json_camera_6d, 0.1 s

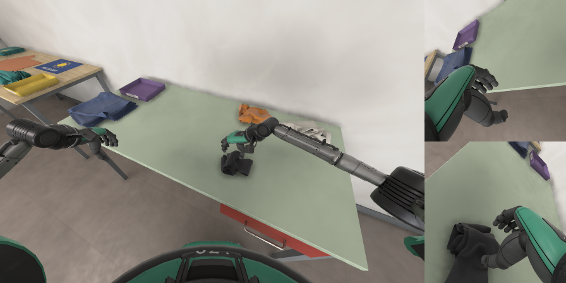R 93 52 646, 2 68 73, -84 -39 38, 66, tips 15 6 125, 21 86 125, 4 87 125, -13 86 122, -27 86 110. L -385 35 533, 0 67 74, 0 74 -67, 52, tips 15 -13 124, 21 -80 125, 4 -81 125, -13 -81 121, -28 -83 110. Base. Head 0 46. Camera 1389, 0 -66 -75
{"right": {"position": [0.093, 0.052, 0.646], "rotation": [-0.542, 0.623, -0.564, -0.840, -0.389, 0.378], "gripper": 0.066, "thumb": [0.015, 0.006, 0.125], "index": [0.021, 0.086, 0.125], "middle": [0.004, 0.087, 0.125], "ring": [-0.013, 0.086, 0.122], "little": [-0.027, 0.086, 0.110]}, "left": {"position": [-0.385, 0.035, 0.533], "rotation": [1.000, 0.001, 0.003, 0.001, 0.741, -0.672], "gripper": 0.052, "thumb": [0.015, -0.013, 0.124], "index": [0.021, -0.080, 0.125], "middle": [0.004, -0.081, 0.125], "ring": [-0.013, -0.081, 0.121], "little": [-0.028, -0.083, 0.110]}, "base": [0.000, 0.000, 0.000], "head": [-0.001, 0.799]}

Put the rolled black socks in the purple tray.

{"right": {"position": [0.091, 0.051, 0.646], "rotation": [-0.542, 0.621, -0.566, -0.841, -0.401, 0.364], "gripper": 0.065, "thumb": [0.015, 0.007, 0.125], "index": [0.021, 0.087, 0.125], "middle": [0.004, 0.088, 0.125], "ring": [-0.012, 0.087, 0.122], "little": [-0.028, 0.090, 0.109]}, "left": {"position": [-0.385, 0.035, 0.533], "rotation": [1.000, 0.001, 0.003, 0.001, 0.741, -0.672], "gripper": 0.052, "thumb": [0.015, -0.012, 0.124], "index": [0.021, -0.080, 0.125], "middle": [0.004, -0.081, 0.125], "ring": [-0.013, -0.081, 0.122], "little": [-0.028, -0.083, 0.110]}, "base": [0.000, 0.000, 0.000], "head": [0.000, 0.799]}
